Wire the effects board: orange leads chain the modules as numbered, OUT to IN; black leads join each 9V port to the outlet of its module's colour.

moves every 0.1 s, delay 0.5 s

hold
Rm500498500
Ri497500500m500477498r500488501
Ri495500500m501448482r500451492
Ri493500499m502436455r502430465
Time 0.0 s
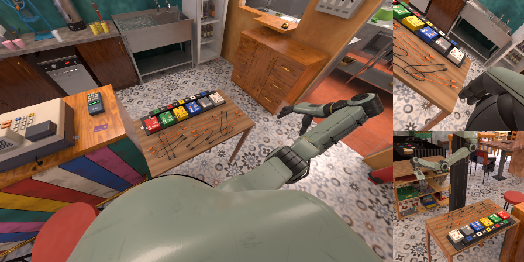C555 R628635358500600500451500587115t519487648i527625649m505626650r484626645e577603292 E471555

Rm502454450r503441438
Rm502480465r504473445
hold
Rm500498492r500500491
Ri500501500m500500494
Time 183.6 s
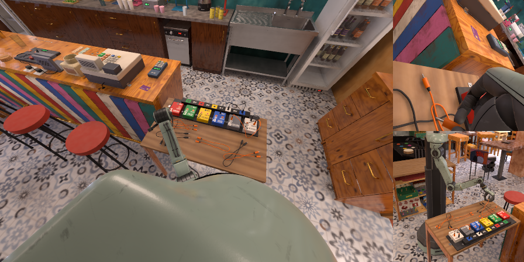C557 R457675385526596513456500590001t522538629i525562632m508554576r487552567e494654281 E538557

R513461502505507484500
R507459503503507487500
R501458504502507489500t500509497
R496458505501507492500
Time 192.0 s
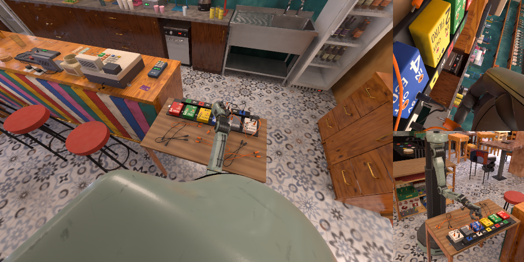C556 R552668412565534568428498570001t520538629i526562632m508554576r487552567e518659270 E538557

R500511499
R499508500
R499504500
R499503499
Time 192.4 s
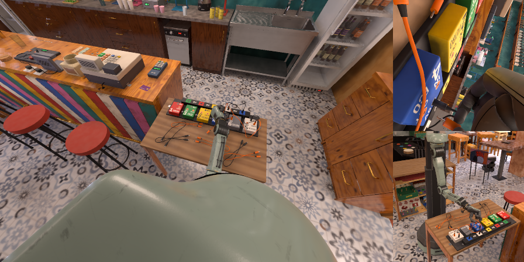C557 R552676412565534568428499570001t520538629i526562632m508554576r487552567e518659270 E538557

hold
hold
hold
R500500500
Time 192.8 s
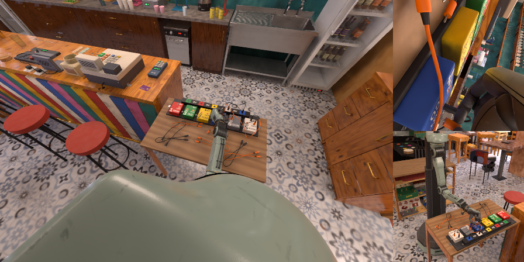C557 R552681412565534568428499570001t520538629i526562632m508554576r487552567e518659269 E538557

R500497499
R500496499
R501495500
R501498500
R501502500500500501500
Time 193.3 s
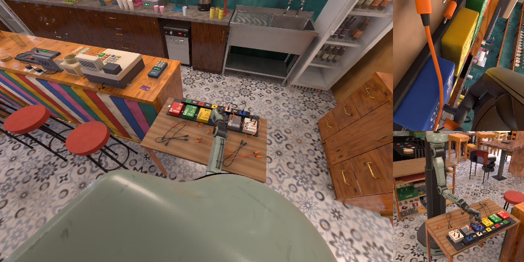C556 R551681412565534568428499570001t520538629i526562632m508554576r487552567e518659269 E538557

R500505500
R500505500
R499505499
R499505499500500500500t503508497
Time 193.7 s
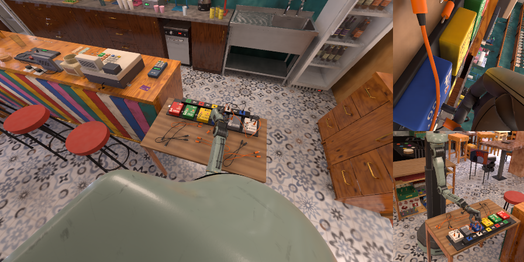C557 R551679411565534568428499570001t520538629i526562632m508554576r487552567e518659269 E538557

hold
hold
R499502499
R500498499
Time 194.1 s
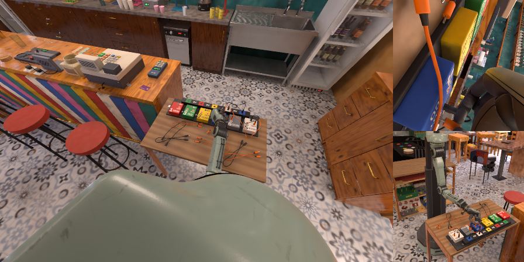C557 R552681412565534568428499570001t520538629i526562632m508554576r487552567e518659269 E538557

R500496500
R501495502
R501497503
R502501503
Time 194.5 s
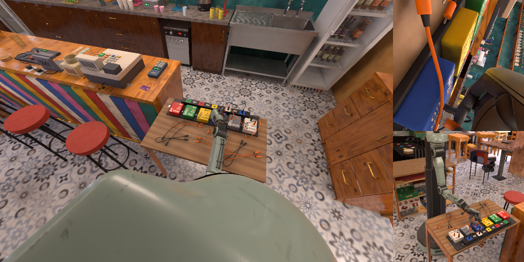C556 R551681412565534568428498570001t520538629i526562632m508554576r487552567e518659269 E538557

R502503503
R501503502
R500504500
R499504499
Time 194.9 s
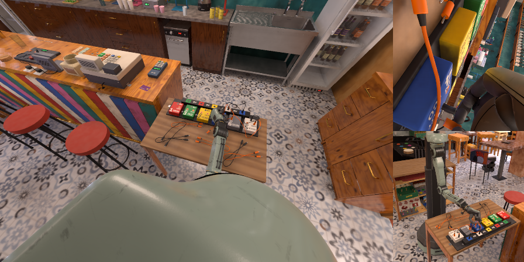C557 R551680412565534568428499570001t522538629i526562631m508554576r487552567e518659269 E538557

R498504498
R498503498
hold
hold
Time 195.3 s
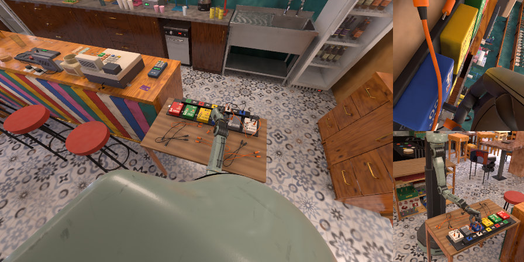C557 R552681413565534568428498570001t522538629i526562631m508554576r487552567e518658270 E538557

hold
Rt502511495i502488492r500499501
Rt503519490i504481486m500500502r500499502
Rt504527485i505475480m500500501
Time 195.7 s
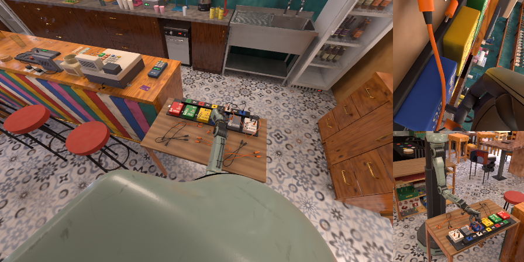C556 R552682412565534568428499570001t521538629i526562631m508554576r487552567e518659270 E538557

Ri506475479
R499502500m500500499r500500499
R499503499
R499507499
R500510499
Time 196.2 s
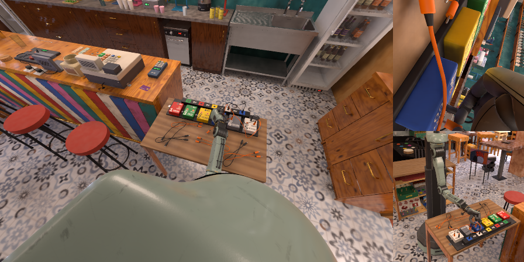C556 R552682412565534568428499570001t521538629i525562632m508554576r487551568e518659270 E538557

R500513498
R500515499
R500515499
R499515499
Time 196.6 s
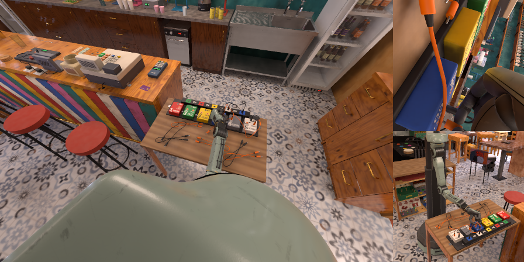C556 R551682412565534568428499570001t521538630i525562632m508554576r487551568e518659270 E538557

hold
R500513500
hold
hold
